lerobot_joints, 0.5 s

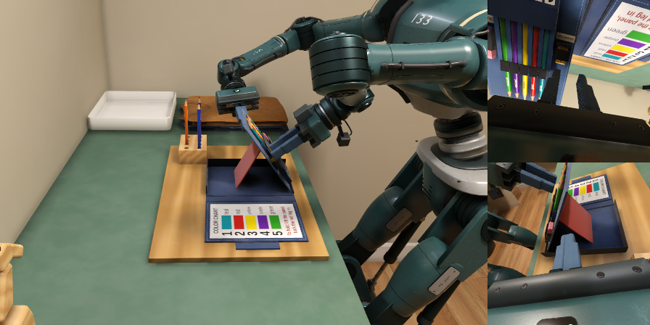R joints 70 51 -90 85 -33 63 -89, 455 -123 119, -19 88 -44, 98 17 -10, 0. L joints 94 19 -119 134 27 -94 124, 398 54 128, 78 -3 -63, 3 100 -1, 28. Torso joints 374. Base. Camera 546 1025 545, -7 -91 -42, -100 6 3
{"right_j1.pos": 70.2, "right_j2.pos": 50.6, "right_j3.pos": -89.7, "right_j4.pos": 84.5, "right_j5.pos": -33.2, "right_j6.pos": 62.7, "right_j7.pos": -89.0, "right_grip.pos": 0, "left_j1.pos": 93.7, "left_j2.pos": 18.8, "left_j3.pos": -119.4, "left_j4.pos": 134.2, "left_j5.pos": 27.5, "left_j6.pos": -94.3, "left_j7.pos": 124.2, "left_grip.pos": 25, "t1.pos": 374.2, "forward.pos": 0.0, "left.pos": 0.0, "turn_left.pos": 0.0}

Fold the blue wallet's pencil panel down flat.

{"right_j1.pos": 70.2, "right_j2.pos": 50.6, "right_j3.pos": -89.7, "right_j4.pos": 84.4, "right_j5.pos": -33.1, "right_j6.pos": 62.8, "right_j7.pos": -89.0, "right_grip.pos": 0, "left_j1.pos": 105.9, "left_j2.pos": 45.6, "left_j3.pos": -124.8, "left_j4.pos": 135.6, "left_j5.pos": 31.3, "left_j6.pos": -47.9, "left_j7.pos": 100.2, "left_grip.pos": 25, "t1.pos": 374.0, "forward.pos": 0.0, "left.pos": -0.1, "turn_left.pos": 0.0}
